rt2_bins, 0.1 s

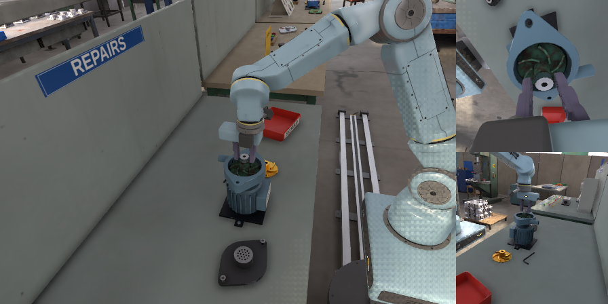R 523 71 190, 0 1 -100, 100 -7 0, 32. Camera 388 629 648, 26 -75 -61, -96 -29 -6

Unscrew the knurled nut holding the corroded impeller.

0 129 130 128 127 129 88 143
